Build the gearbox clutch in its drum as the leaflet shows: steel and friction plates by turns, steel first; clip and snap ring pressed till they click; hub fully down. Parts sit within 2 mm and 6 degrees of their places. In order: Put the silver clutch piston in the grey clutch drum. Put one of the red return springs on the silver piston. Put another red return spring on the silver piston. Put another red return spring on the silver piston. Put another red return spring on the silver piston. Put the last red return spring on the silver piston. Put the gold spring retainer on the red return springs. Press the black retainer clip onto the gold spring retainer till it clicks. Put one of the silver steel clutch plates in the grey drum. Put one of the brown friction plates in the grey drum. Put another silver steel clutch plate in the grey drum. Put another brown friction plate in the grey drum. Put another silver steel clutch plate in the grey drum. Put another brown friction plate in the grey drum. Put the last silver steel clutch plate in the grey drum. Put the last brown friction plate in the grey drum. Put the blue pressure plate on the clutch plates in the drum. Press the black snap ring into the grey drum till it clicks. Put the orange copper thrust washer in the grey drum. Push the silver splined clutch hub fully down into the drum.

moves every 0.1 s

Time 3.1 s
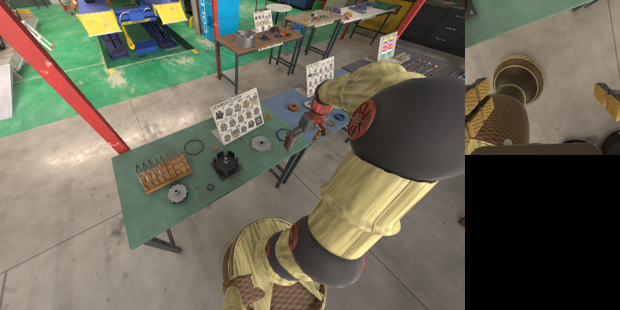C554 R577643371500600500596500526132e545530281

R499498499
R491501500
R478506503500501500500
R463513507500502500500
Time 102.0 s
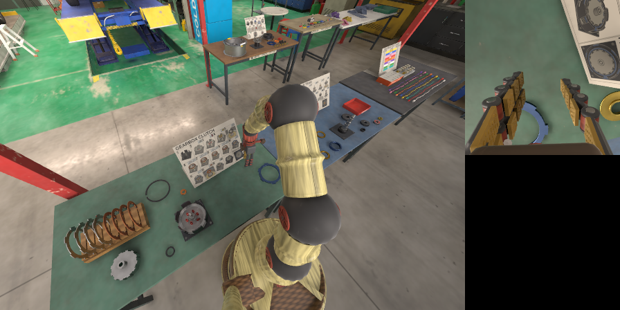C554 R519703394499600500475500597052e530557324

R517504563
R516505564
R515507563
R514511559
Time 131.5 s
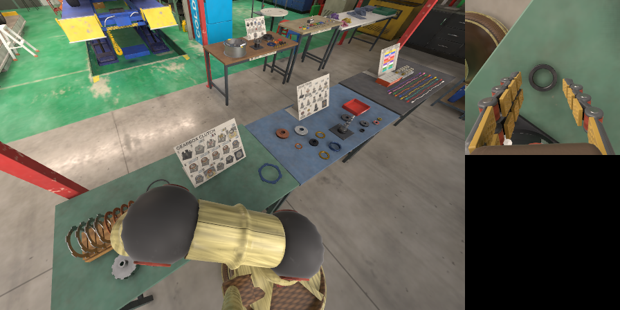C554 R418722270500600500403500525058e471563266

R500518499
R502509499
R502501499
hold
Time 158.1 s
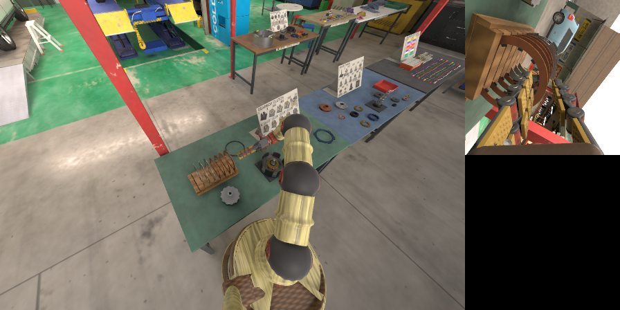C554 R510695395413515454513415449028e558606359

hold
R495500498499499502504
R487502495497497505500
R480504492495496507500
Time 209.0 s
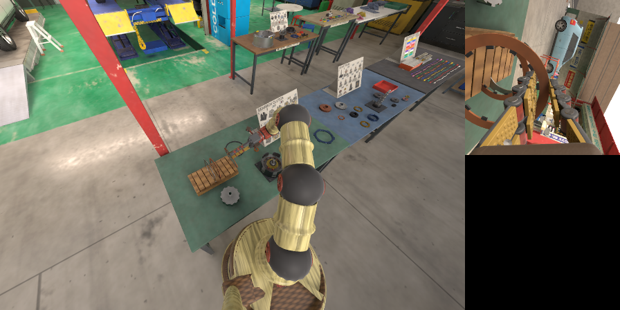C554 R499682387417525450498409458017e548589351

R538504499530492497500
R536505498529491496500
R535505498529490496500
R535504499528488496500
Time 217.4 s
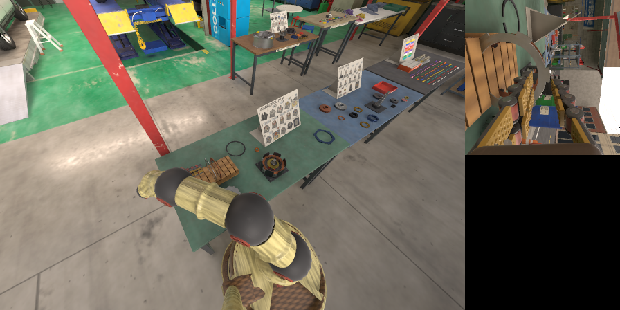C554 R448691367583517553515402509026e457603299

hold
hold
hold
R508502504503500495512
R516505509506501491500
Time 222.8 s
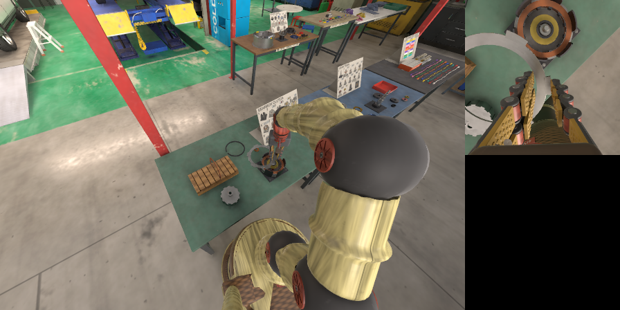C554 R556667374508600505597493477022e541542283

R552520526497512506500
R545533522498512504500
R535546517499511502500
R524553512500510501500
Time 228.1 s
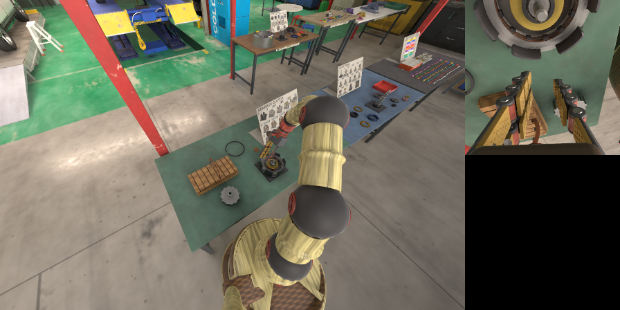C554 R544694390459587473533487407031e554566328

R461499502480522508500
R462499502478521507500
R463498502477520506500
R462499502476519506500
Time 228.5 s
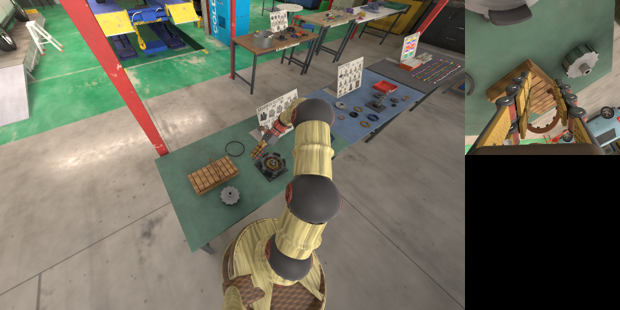C554 R528694391442572462507458409031e554574337

R461499502476518505500
R461499502475517504500
R461498502474516504500
R460499502472514504500
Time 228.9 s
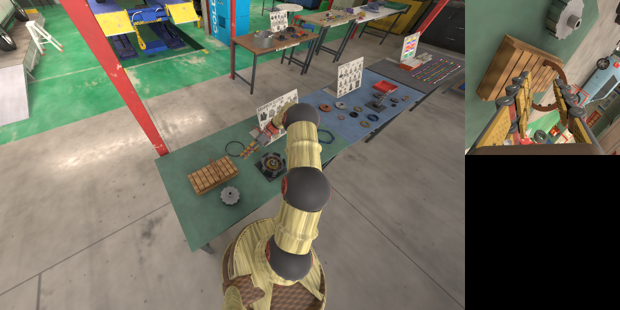C554 R512694393429553454491428431031e551584346

R458499502472513503500
R456500500472512502500
R455499498472510502500
R454499494473508502500
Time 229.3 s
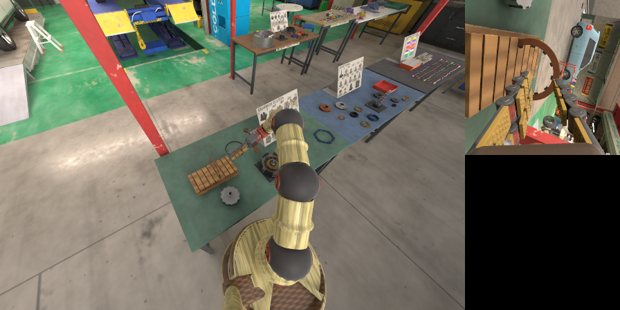C554 R494694393420530448486407467031e546596354

R459498491477506501500
R467498488482505501500
R479498489488503501500
R491499493
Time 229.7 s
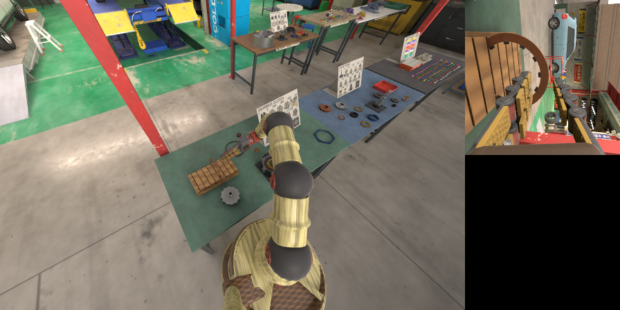C554 R483693389417518447486402490031e540601357

hold
hold
hold
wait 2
R500498498
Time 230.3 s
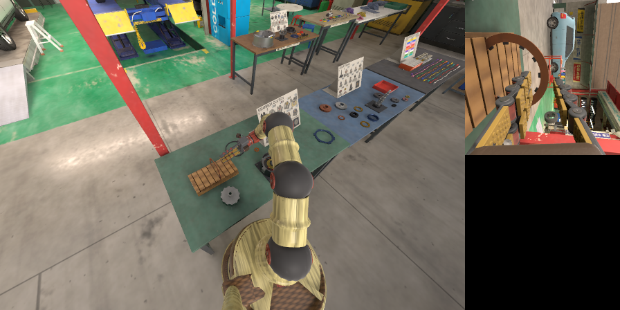C554 R483694389417517447486402490031e540602357

hold
hold
hold
R493502494497500504504
R485505489494501508500
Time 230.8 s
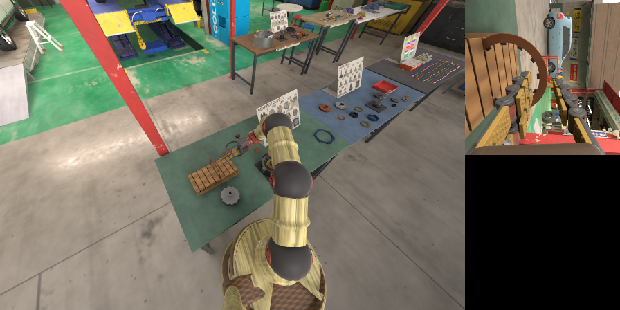C554 R481694388417513446489401493031e539603358

R480506486493501510500
R481503487494501510500
R484501488496500507504
R488499491
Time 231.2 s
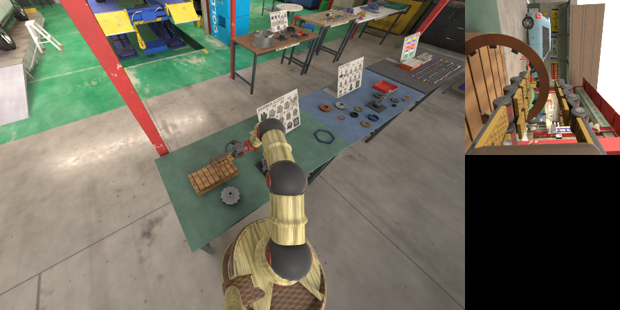C554 R473696383416499446501400500035e535611359

R494497495500500500497
R499498497
hold
hold
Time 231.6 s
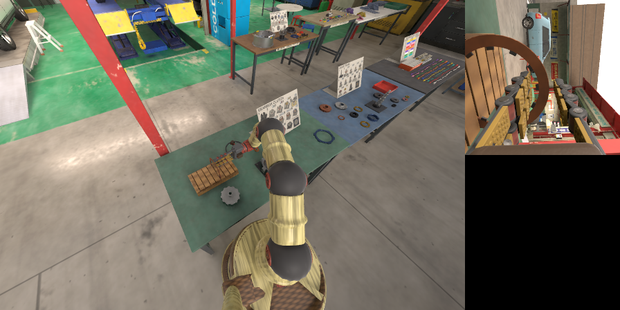C554 R472696383416499446501400500032e534610359

hold
hold
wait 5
R500498499500501500468
hold
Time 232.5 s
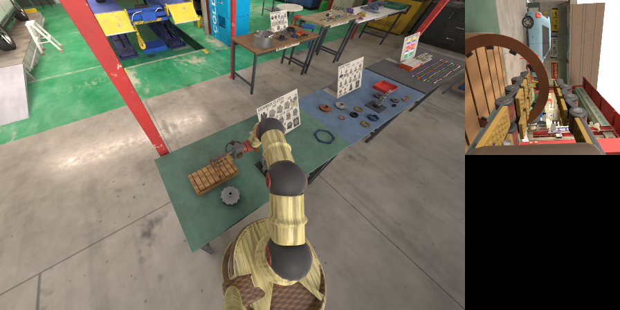C554 R472696383415499447501400500032e534610359

R500498499500501501500
hold
R500499499500500500500
hold
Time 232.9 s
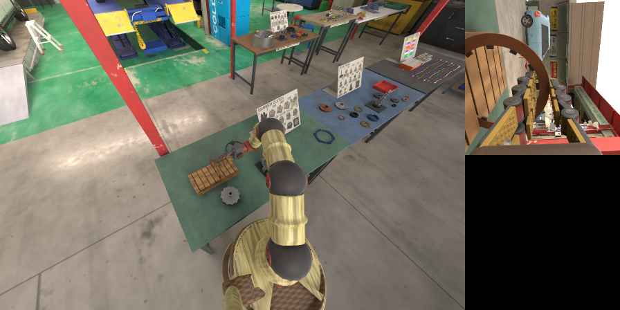C554 R472696383415499447501400500018e534610359

hold
hold
hold
R500489499
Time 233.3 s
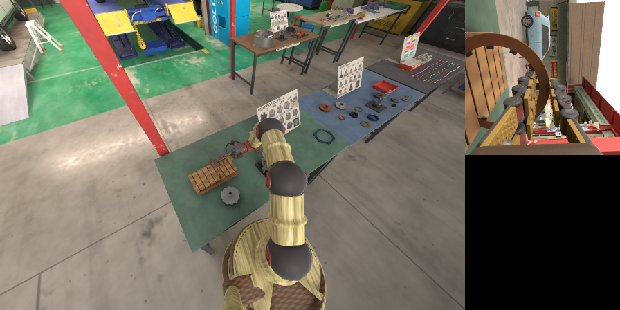C554 R472696383415499447501400500017e534610359

R500479499
R501469499
R505465499501500499500
R523470500506500491500
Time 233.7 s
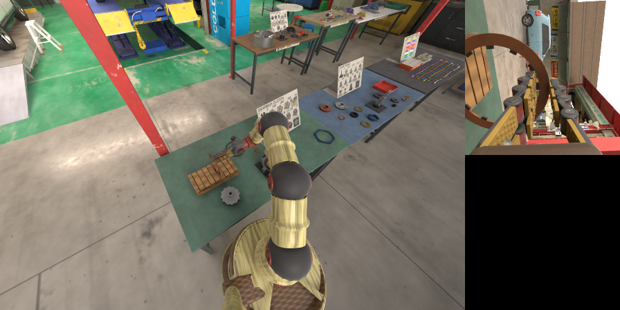C554 R474684383415502448499400499017e535601356

R543479500511499483500
R554489501514499478500
R554496501515499476500
R551501501515499475500
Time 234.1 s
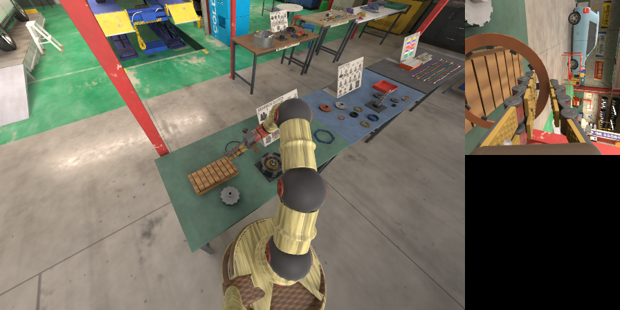C554 R495681383421538452468407480017e543580346

R548503501515499474500
R545503502516499474500
R545502502516499473500
R545503501516499473500
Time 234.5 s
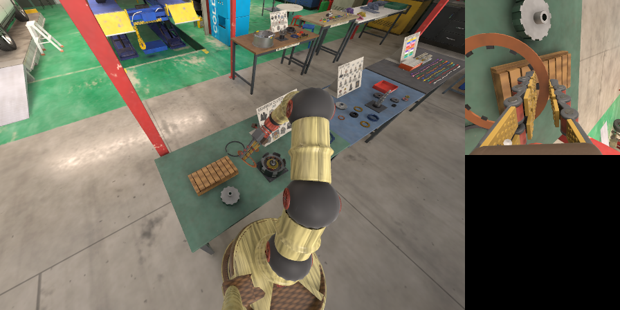C554 R514682384442573465438432462017e546564332

R545503501516499474500
R546505502516499474500
R547508502516499474500
R548514502516500474500
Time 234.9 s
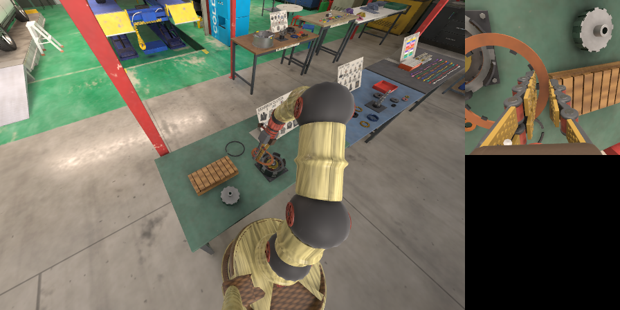C554 R534686385472595484419468451017e545553319

R548519502515500474500
R541529502514500476500
R531536502512499480500
R517535501508499488500
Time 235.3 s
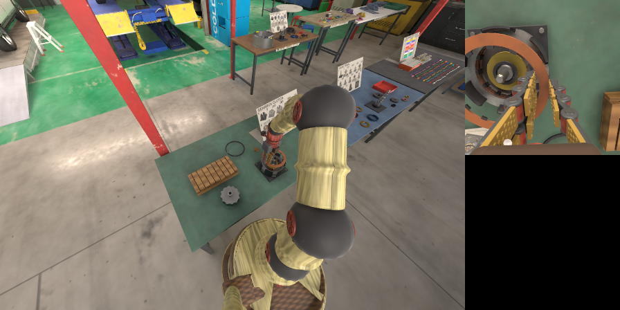C554 R550699386502600501415502448017e543552315

R506528500
R501516499501500498500
hold
hold
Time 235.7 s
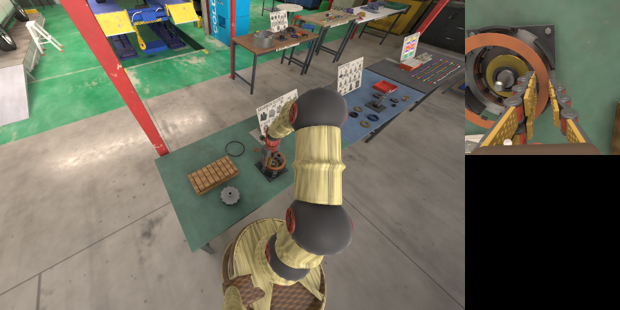C554 R550705386504600502415505448017e543555318

hold
R500503497500500502500
R499508497499500504500
R500513497499500504500
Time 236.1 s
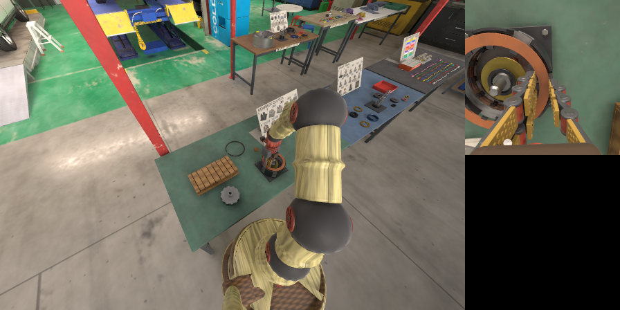C554 R550708386501600501415501448017e544556320

R500515499
R500514498
R500509498500500500500
R500503499
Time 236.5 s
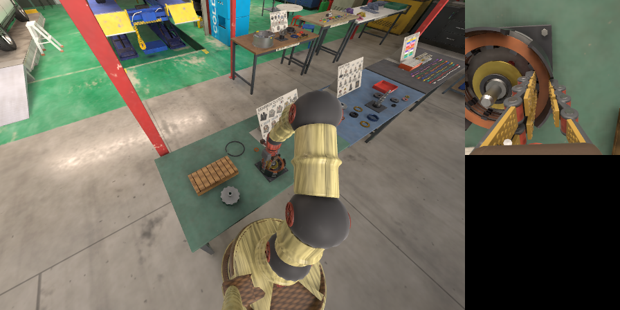C554 R550714385499600501415500448017e545560323

hold
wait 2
R499499499500500500515
R499499499500500500506e498505497
Re499505498
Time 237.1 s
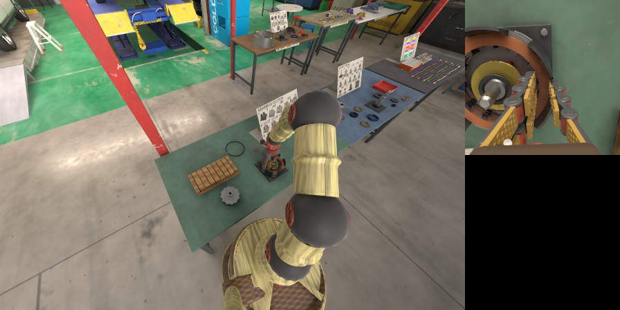C554 R550714385499600500415500448018e545561323

hold
R500498498
hold
R500495499
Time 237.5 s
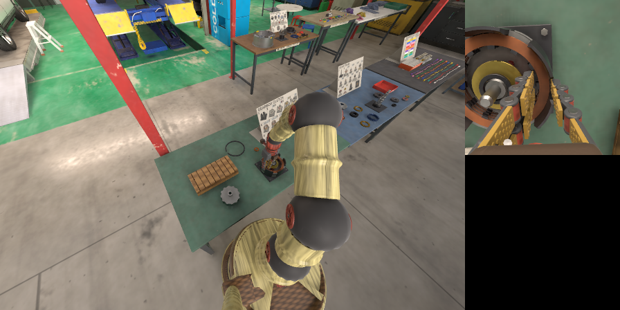C554 R550713386499600501415500448023e544560322

R500488499
R500479499
R500471498
R500469499
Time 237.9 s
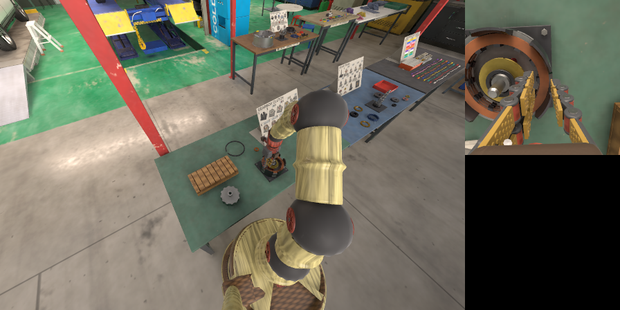C554 R550706385499600501415500448023e544556318

R500473499
R500482499
hold
hold
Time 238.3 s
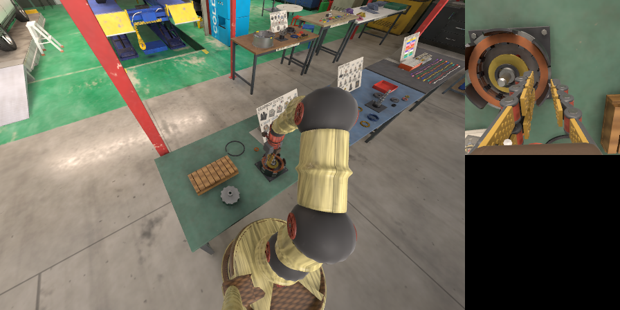C554 R550698386499600501415500448023e544552314

R499499499
hold
hold
hold
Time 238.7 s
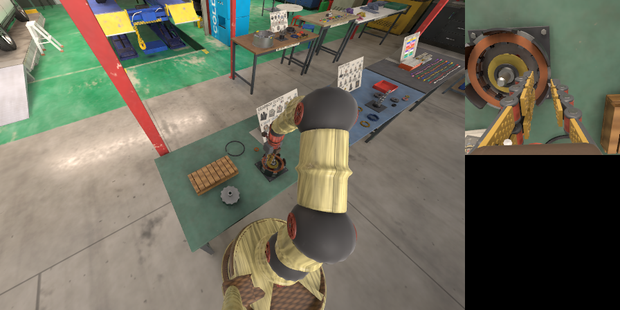C554 R550698385499600501415500448023e544552314

B502494500
B506482500
B510469500
B513458500
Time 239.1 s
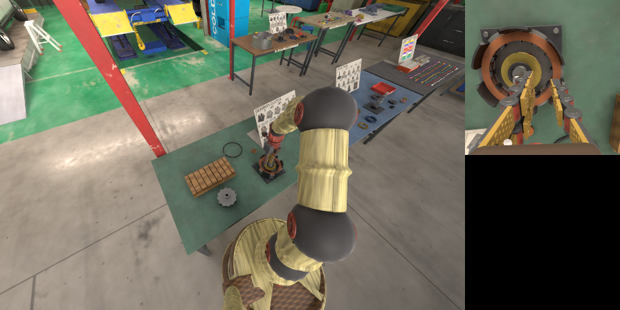C554 R552698386500600501415500448023e544552314

B516449500
B518442500
B519439500
B519439500
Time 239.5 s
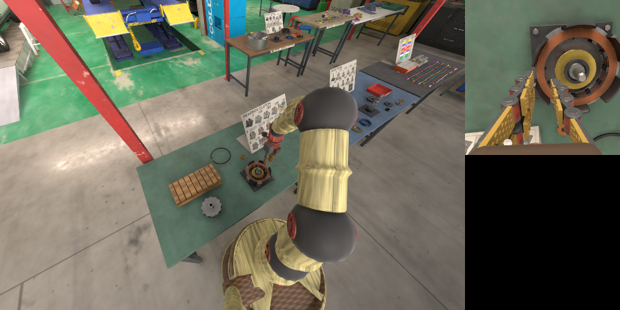C554 R550698386499600501415500448023e540552312

B518442499
B516447499
B513456500
B510467500
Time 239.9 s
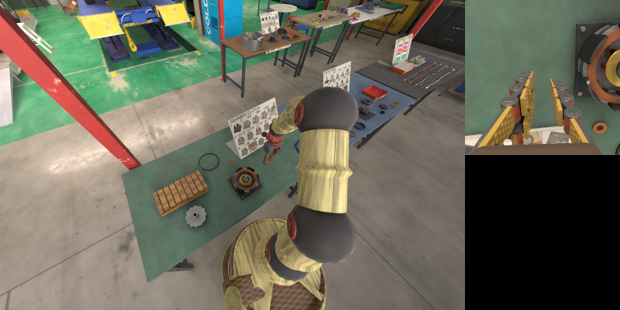C554 R549699385499600500415499448023e540552312

B506480500
hold
hold
hold
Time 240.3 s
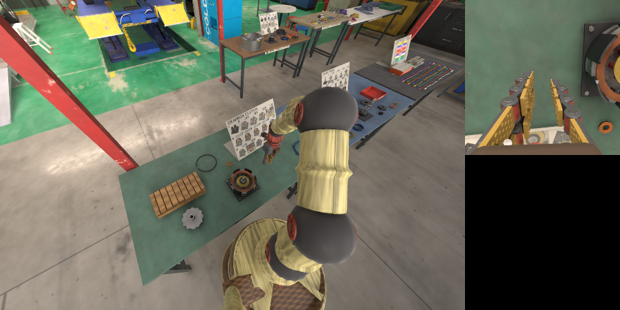C554 R549698385499600501415500448023e543552313

R502499500
hold
hold
hold
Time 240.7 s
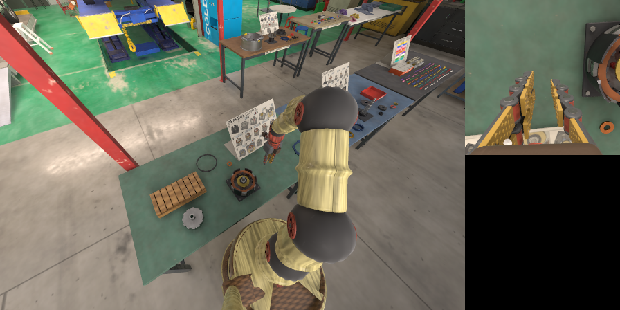C554 R550698385499600500415500448023e543552314

hold
R511493504500494500515
R524488510500487500500
R538490517500480500500
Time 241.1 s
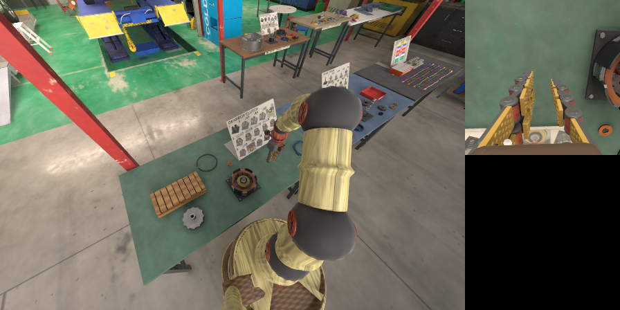C554 R557695389499600500422500437027e546552315

R547496521500475500500
R549501522500473500500
R546503520500472499500
R543503518501471499500
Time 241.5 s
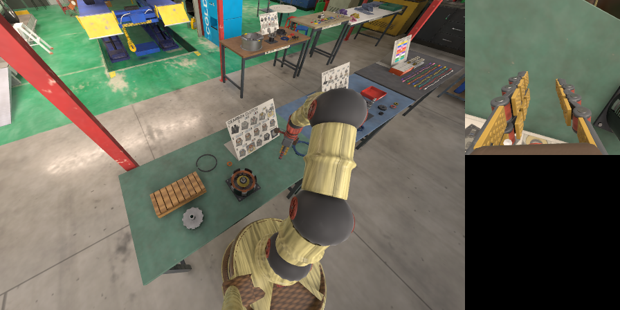C554 R577696398499600500453499412038e555557321

R540502517501471499500
R539502516501471499500
R538503517501471499500
R537503516500471499500
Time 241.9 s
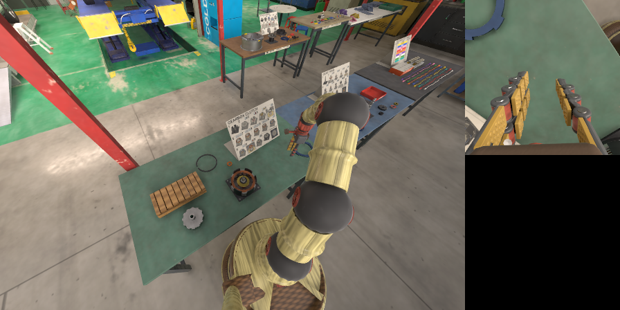C554 R593698405499600500494500400038e563563327

R537503516500471499500
R537503516501471499500
R537503516501471499500
R538502516501471499500
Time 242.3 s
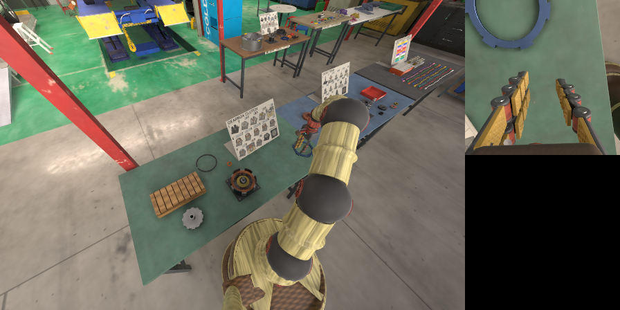C554 R610700412499600500536500407038e572571333

R538503517501471500500
R539504517501471500500
R540505518500471499500
R542506518500471499500
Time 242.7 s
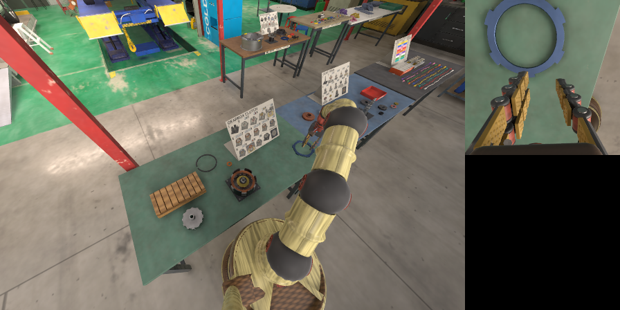C554 R626703421499600499572500431038e581582339

R543508519501472499500
R542512518501474499500
R539516517501477499500
R528519512501482499500
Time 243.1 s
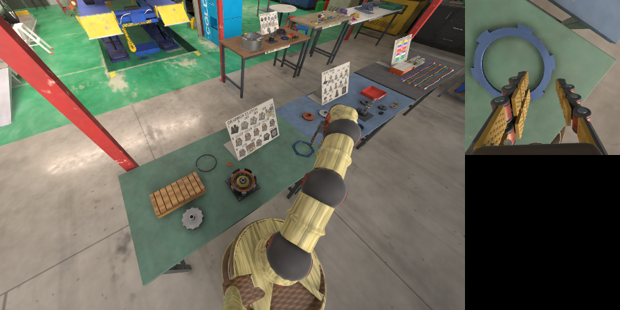C554 R644709428499600499592500461038e591599345

R516519506501488499500
R505510502501494499500
R500501499
hold
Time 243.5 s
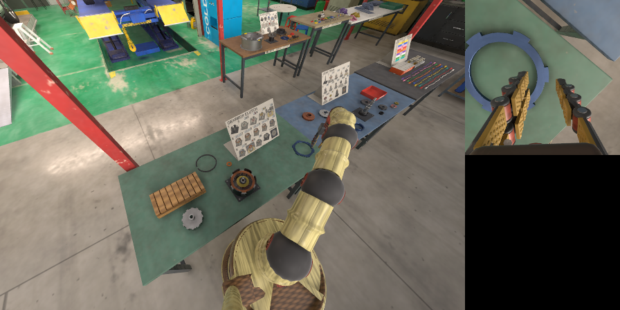C554 R647713429500600500595500469038e593607346

R499499498
R500501499
R499509499
R498518499
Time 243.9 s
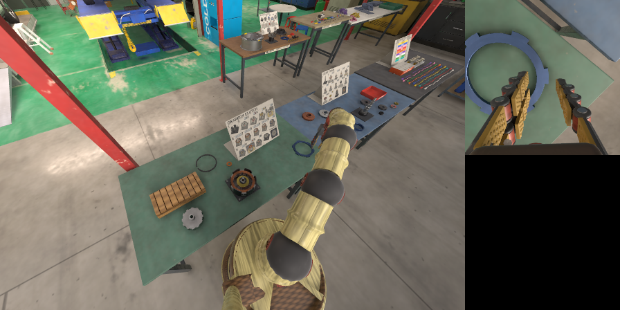C554 R647717430500600500595500468038e594608347

R497523498
R498522499
R499518498
R499512498
